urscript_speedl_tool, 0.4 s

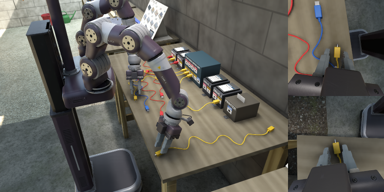R 28 694 666, -34 92 -18, -49 -1 87, 32. L -87 687 1088, -2 93 -37, -100 0 5, 32. Base. Camera 732, -3 55 83, 100 6 0

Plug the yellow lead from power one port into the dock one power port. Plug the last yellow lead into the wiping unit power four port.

speedl(in_tool([-0.013, -0.003, 0.040, 0.00, 0.00, 0.00]), a=5) # right
rq_move(168) # right
speedl(in_tool([-0.022, 0.014, 0.051, 0.10, 0.00, -0.22]), a=5) # left
rq_move(168) # left
set_base([0.000, 0.000, 0.000])
